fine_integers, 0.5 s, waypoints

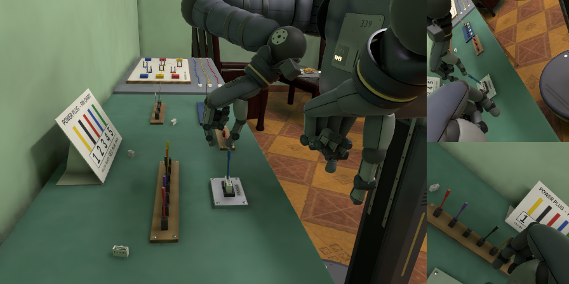R 407 27 124, 7 -1 -100, 99 -14 7, 9, tips 15 30 125, 15 64 126, 7 43 74, -10 40 66, -21 39 59. L 331 315 193, 1 0 -100, 14 99 0, 35, tips 15 -12 125, 15 -81 126, 6 -43 74, -10 -40 66, -21 -39 60. Base. Camera 574 617 383, -23 -89 -39, -97 23 3
40703,2695,12385,23317,20193,736,887,1517,2978,12461,1512,6388,12569,662,4342,7420,-1013,4002,6575,-2122,3886,5921,33097,31534,19268,2129,31263,7,3540,1496,-1192,12480,1509,-8136,12571,598,-4328,7379,-976,-3985,6560,-2103,-3915,5963,0,0,0

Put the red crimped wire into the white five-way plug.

52488,13116,11895,23316,20194,740,1150,1513,2792,12490,1510,6560,12570,654,4332,7367,-1020,3993,6579,-2160,3915,5839,33068,31535,19246,2129,31264,9,3561,1496,-1202,12482,1511,-8154,12572,599,-4329,7390,-981,-3991,6557,-2158,-3912,5988,-12,0,2
